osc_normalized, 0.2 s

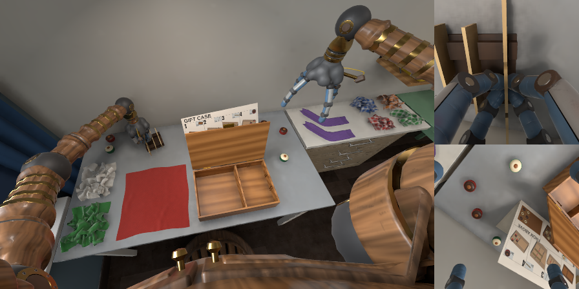R 584 -503 415, 0 0 -100, 0 100 0, 195, tips 0 -110 179, 109 0 179, 0 109 179, -109 0 179. L 800 306 44, 0 0 -100, -87 49 0, 4, tips 0 11 178, 11 -2 178, 1 -12 177, -11 1 178. Base. Camera 108 -16 909, 55 -11 -83, -19 -98 0

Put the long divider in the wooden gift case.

[0.000, 0.000, 0.000, 0.000, 0.000, 0.000, -1.00, 0.000, 0.000, 0.000, 0.000, 0.000, 0.000, 0.000, 0.000, 0.000, 0.000, 0.000, 0.000, -0.005, -0.004, 0.106, 0.000, 0.000, 0.000, 1.00, 0.000, 0.000, 0.000, 0.000, 0.000, 0.000, 0.000, 0.000, 0.000, 0.000, 0.000, 0.000, 0.000, 0.000, 0.000]
